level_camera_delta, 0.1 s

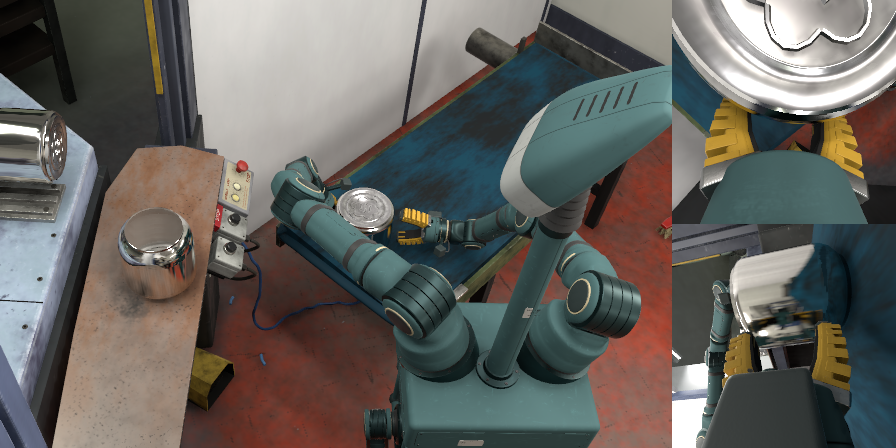R 284 1720 1459, -99 0 10, 0 100 -1, 63. L 94 1713 1468, 45 89 -2, -4 0 -100, 63. Camera 1812, 5 76 65, 100 -6 0

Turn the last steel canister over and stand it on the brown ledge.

R489502501500500500499 L518501498500500500498
